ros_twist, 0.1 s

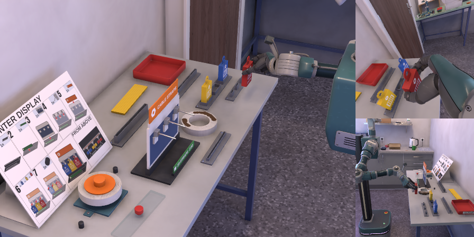R 471 -481 946, 82 -4 -58, -3 -100 2, 53, tips 16 11 125, 23 78 126, 6 78 125, -10 43 56, -22 41 51. Base. Camera -11 1247 1893, 34 -76 -55, -91 -41 0

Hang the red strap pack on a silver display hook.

twist: {linear: {x: 0.028, y: 0.222, z: -0.036}, angular: {x: -0.03, y: -0.01, z: 0.02}}
gripper: {position: 0.038}
thumb: {thumb_x: 0.000, thumb_y: 0.000, thumb_z: 0.000}
index: {index_x: 0.000, index_y: 0.000, index_z: 0.000}
middle: {middle_x: 0.000, middle_y: 0.000, middle_z: 0.000}
ring: {ring_x: 0.000, ring_y: 0.000, ring_z: 0.000}
little: {little_x: 0.000, little_y: 0.000, little_z: 0.000}
cmd_vel: {linear: {x: 0.000, y: 0.000}, angular: {z: 0.00}}
